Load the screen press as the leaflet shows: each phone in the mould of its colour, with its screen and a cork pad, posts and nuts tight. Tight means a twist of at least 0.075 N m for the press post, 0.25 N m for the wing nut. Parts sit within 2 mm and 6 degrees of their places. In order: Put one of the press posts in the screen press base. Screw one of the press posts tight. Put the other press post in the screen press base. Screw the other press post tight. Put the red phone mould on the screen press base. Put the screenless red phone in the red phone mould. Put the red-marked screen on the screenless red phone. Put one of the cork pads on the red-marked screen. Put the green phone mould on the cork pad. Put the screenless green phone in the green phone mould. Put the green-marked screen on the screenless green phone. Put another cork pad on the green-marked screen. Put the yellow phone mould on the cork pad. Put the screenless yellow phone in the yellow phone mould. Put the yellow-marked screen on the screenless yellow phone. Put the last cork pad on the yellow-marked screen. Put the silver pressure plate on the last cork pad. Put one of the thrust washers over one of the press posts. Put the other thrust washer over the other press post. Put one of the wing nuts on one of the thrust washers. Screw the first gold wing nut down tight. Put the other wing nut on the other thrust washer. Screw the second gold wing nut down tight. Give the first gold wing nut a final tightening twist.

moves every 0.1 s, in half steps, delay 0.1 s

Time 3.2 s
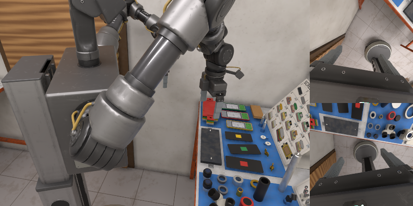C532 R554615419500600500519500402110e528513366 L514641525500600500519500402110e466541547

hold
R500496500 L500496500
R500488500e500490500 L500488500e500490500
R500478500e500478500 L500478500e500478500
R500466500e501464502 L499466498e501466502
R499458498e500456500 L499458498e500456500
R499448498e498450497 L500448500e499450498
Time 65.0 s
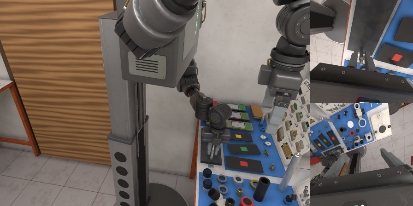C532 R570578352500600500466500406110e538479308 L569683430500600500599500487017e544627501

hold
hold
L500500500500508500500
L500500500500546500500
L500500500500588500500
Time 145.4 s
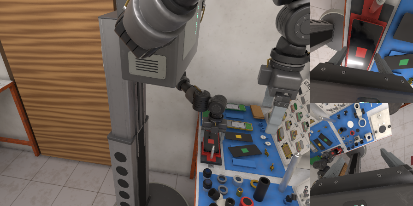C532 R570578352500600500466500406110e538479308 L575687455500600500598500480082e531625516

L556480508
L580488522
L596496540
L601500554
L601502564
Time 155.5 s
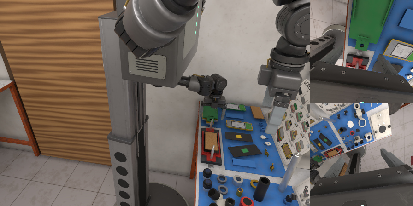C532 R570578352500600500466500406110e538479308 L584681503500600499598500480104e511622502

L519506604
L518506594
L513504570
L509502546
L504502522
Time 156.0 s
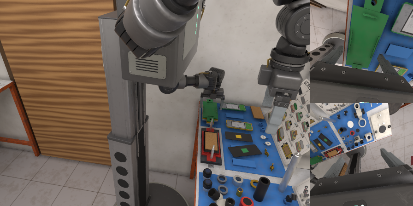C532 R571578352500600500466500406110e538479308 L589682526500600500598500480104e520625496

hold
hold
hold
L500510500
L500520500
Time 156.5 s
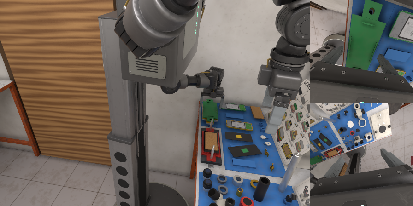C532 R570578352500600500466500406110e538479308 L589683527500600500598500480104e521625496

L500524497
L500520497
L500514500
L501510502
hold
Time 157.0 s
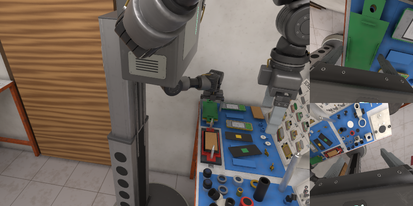C532 R570578352500600500466500406110e538479308 L589687527500600500598500480104e524626492

hold
L498500501
L498500501500500500474
hold
hold
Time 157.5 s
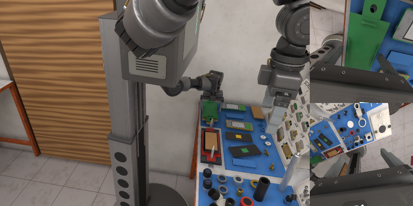C532 R570578352500600500466500406110e538479308 L589688527500600500598500480094e524626491

hold
hold
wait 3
L500470497
L498438491
L495410474
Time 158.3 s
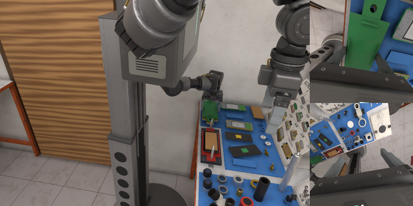C532 R571578352500600500466500406110e538479308 L589684526500600500598500481087e520625497

L490408450
L484432422
L480468404
L481490392
L481496392
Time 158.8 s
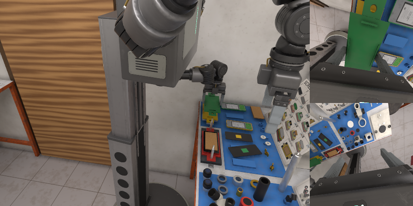C532 R570578353500600500466500406110e538479308 L586669510500600501598500480087e511621514

L481498392
L480500394
L479500393
L479498393
L479498390
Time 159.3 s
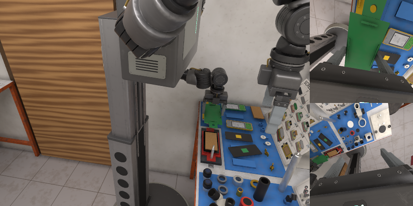C532 R570578353500600500466500406110e538479308 L580669484500600501598500481087e516620523

L481498392
L481500396
L482500410
L486498432
L491498454
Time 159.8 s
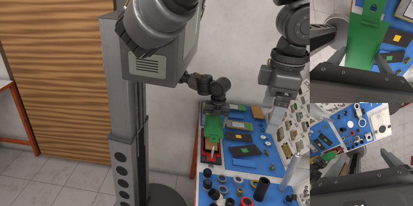C532 R571578352500600500466500406110e538479308 L576670460500600501598500480087e529624519

L496498478
hold
hold
hold
L499520498
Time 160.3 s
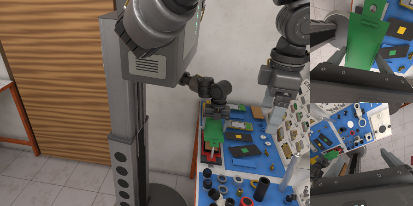C532 R570578352500600500466500406110e538479308 L575669456500600500598500480087e530624518

L499542498
L499554498
L500552500
L498552501
L498548501
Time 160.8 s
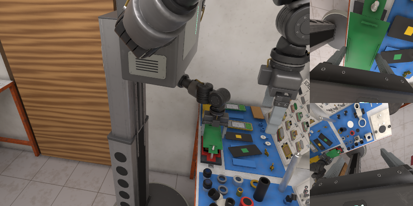C532 R570578352500600500466500406110e538479308 L575682455500600500598500480087e527624516

L498532501
L500516500
hold
L500502500500500500511
hold
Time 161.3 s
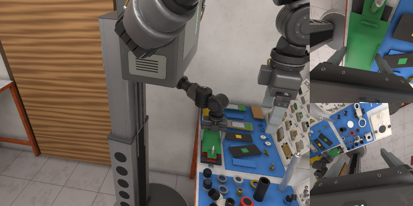C532 R570578352500600500466500406110e538479308 L575686455500600500598500480087e526624515

hold
hold
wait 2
L501484502
L503472500
L508476501500504500500
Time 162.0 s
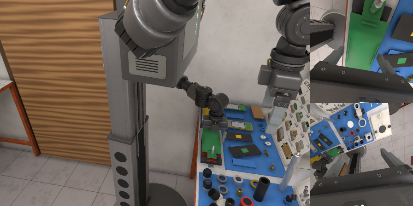C532 R570578352500600500466500406110e538479308 L575683455500600500598500480098e526624516

L520490503500508500486
L548498511500520500500
L577500525500534500500
L595502549500546500500
L602502571502552499500
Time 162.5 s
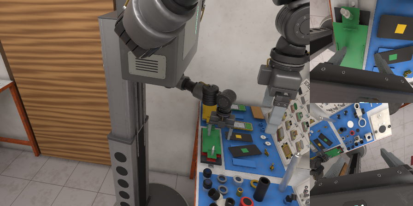C532 R570578352500600500466500406110e538479308 L588683460500600499591500460084e527626507

L597504592502556499500
L586504603500556500500
L575506612500556500500
L569508618502556499500
L563508623502556499500
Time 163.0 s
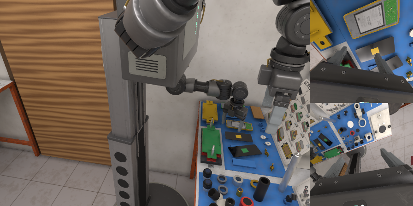C532 R570578352500600500466500406110e538479308 L610684486499600499562500422084e533627495

L558508627502556499500
L552508629502556499500
L548508629502556499500
L546508631502556499500
L543506630502556499500
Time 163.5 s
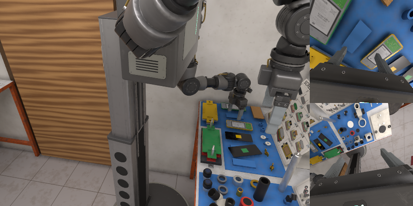C532 R570578352500600500466500406110e538479308 L624687521500600500513500401084e549627498

L537506622502552499500
L531504610502546499500
L520502583500534500500
L514500552500522500500
L505500524
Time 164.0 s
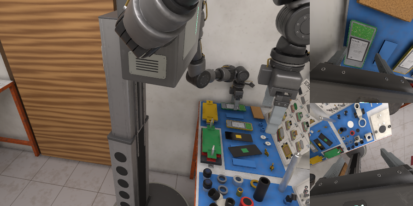C532 R571578353500600500466500406110e538479308 L630688541500600499482499402084e562624511

L502498509502504499500
hold
hold
hold
L500510500e502498513
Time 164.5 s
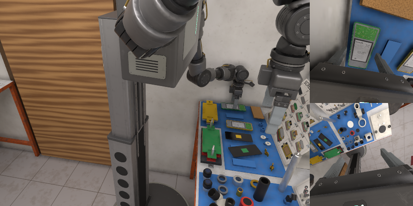C532 R570578352500600500466500406110e538479308 L630688542500600500480500402084e562623512

L500518500
L498520501
L499516498
L499512498
L500508500
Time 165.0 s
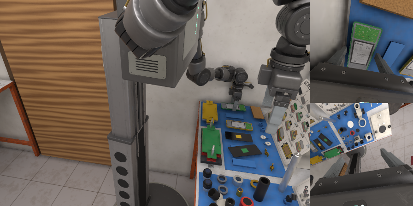C532 R570578352500600500466500406110e538479308 L630692542500600500480500402084e562623515

hold
L500502500
hold
L500500500500500500478
hold
hold
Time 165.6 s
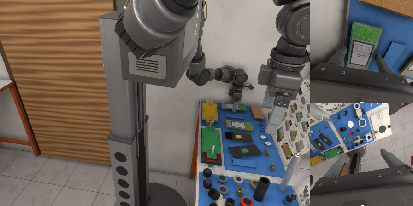C532 R570578352500600500466500406110e538480308 L630693542500600500480500402072e562623515

hold
hold
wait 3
L498464484500494500500
L493432465500486500500
L488434431500472500500
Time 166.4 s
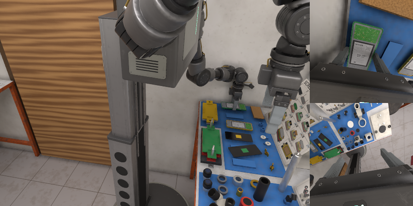C532 R571578353500600500466500406110e538479308 L630686540501600500485500401071e561624509

L481464402501462502500
L475486378501452502500
L471496369500448500500
L467500367497446500500
L463500365497446500500
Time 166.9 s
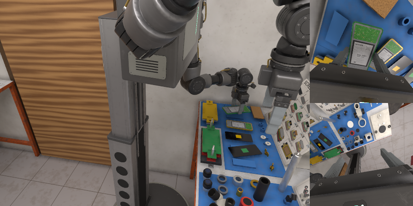C532 R570578352500600500466500406110e538480308 L623682511500600501525501403071e548627495

L458500369498446501500
L455500371500446500500
L449500373500446500500
L443500378499446498500
L433500385497446500500
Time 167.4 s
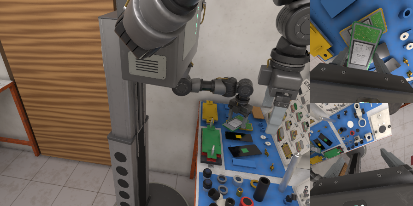C532 R570578352500600500466500406110e538480308 L609682476500600501570500428071e536627496

L423500388497446500500
L408500402498446501500
L396500419500446500500
L389500446500448500500
L394500473500454500500
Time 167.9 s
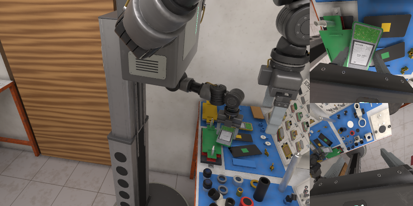C532 R570578352500600500466500406110e538480308 L587681456500600501593500463071e530626508

L416500491498466501500
L446500501498478501500
L475500504
hold
hold
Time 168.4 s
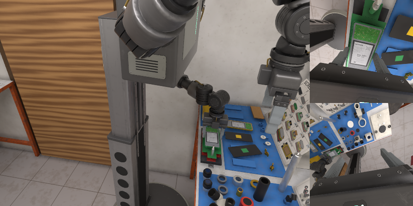C532 R570578352500600500466500406110e538480308 L574682455500600500598500480071e527624516

hold
hold
L501504502
L500510500
L500512500
L500510500
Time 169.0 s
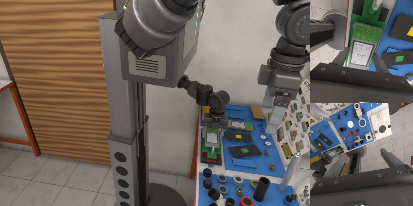C532 R570578352500600500466500406110e538480308 L575683455500600500598500480071e526624516

L500506500
L500504500500500500510
hold
hold
hold
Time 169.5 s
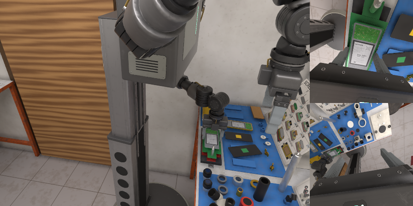C532 R570578352500600500466500406110e538480308 L575684455500600500598500480078e526624516

hold
hold
L500488500
L502480499500502500500e498498501
L513482498500512500500e500502490
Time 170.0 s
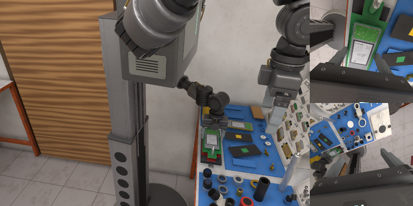C532 R570578352500600500466500406110e538479308 L575682455500600500598500480081e526624516

L530494493500526500500e504506472
L560500483500552500500e517512447
L588500474500576500500
L610498469500596500500
L617500469500604500500
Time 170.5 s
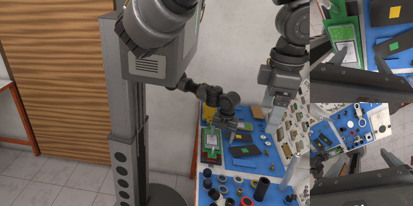C532 R570578352500600500466500406110e538479308 L591682450500600500576500435081e533627501

L613506470500600500500
L602516473500592500500
L577534479499570498500
L550544487499544498500
L521532494500520500500
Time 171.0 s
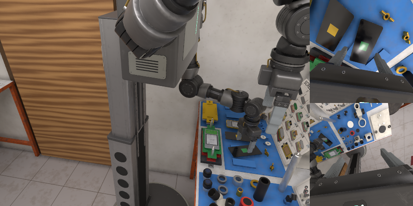C532 R571578352500600500466500406110e538479308 L613688444500600500518500402081e551626489

L506512498
L500502500
L500500500499500498500
hold
hold
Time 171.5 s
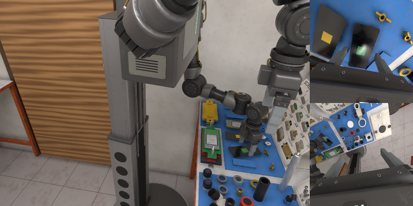C532 R570578352500600500466500406110e538479308 L614689444500600500514500401081e553626489

L498508501
L498514501
L498514501
L500510500
L500508500
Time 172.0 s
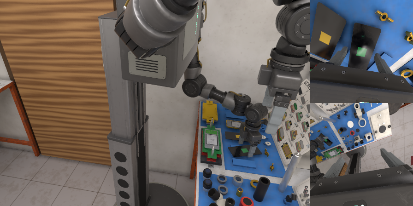C532 R570578352500600500466500406110e538479308 L614692444500600500514500401081e553626490

L500506500
L500504500
hold
hold
L500500500500500500477
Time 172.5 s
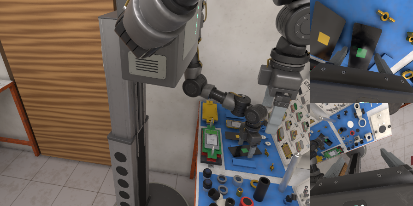C532 R570578352500600500466500406110e538479308 L614693444500600500514500401081e553626490

hold
hold
hold
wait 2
L497486500500498500500
L494470502500494500500
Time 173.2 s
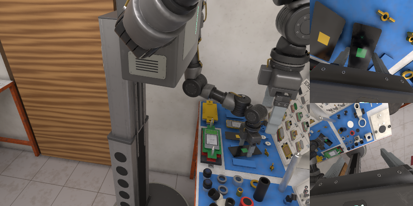C532 R570578352500600500466500406110e538479308 L614692444500600500515500401067e553626490

L481452504500484500500
L467446510500472500500
L450454513500456500500
L438472517501446502500
L432488519501442502500
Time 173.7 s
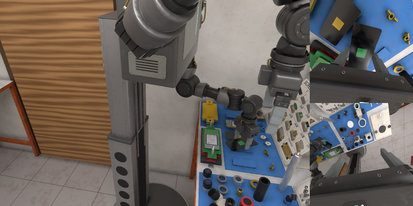C532 R570578352500600500466500406110e538479308 L605681447500600499542500409067e542627492

L433498521500440500500
L433502521500440500500
L432500519500438500500e456496548
L430500518500438500500e460494550
L432500519500440500500e467492553
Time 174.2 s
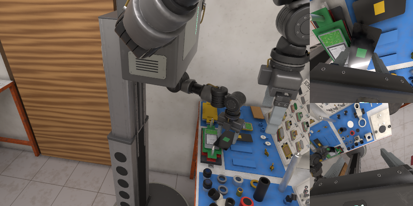C532 R570578352500600500466500406110e538480308 L588681452500600500583499443067e531626505

L434500520501444502500e471490552
L443500518501450502500
L458502511500462500500
L473500508500476500500
L485500504500488500500
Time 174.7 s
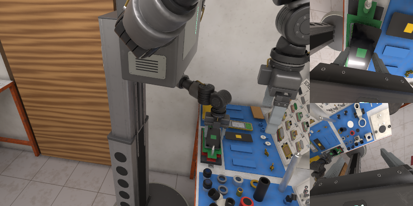C532 R570578352500600500466500406110e538480308 L575681455500600500598500478067e526624516

hold
hold
hold
hold
L502504499
L502508499
